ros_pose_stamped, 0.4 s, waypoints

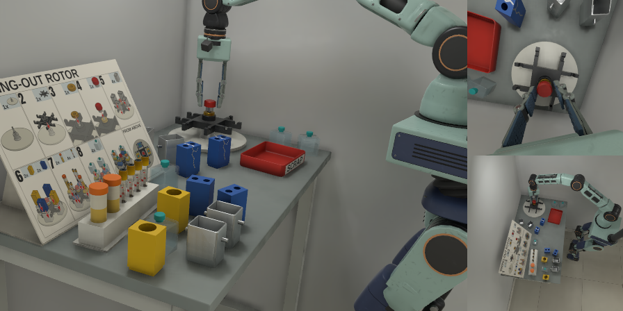R 701 0 131, 0 0 -100, 77 64 0, 43. Base. Camera -206 1130 468, 55 -77 -33, -79 -60 9
pose: {position: {x: 0.7013, y: 0.0001, z: 0.1310}, orientation: {x: 0.426, y: 0.905, z: 0.001, w: 0.001}}
gripper: {position: 0.0433}
base: {forward: 0.0000, left: 0.0000, turn_left: 0.000}

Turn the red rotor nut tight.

pose: {position: {x: 0.7012, y: 0.0000, z: 0.1306}, orientation: {x: 0.090, y: 0.996, z: 0.000, w: 0.000}}
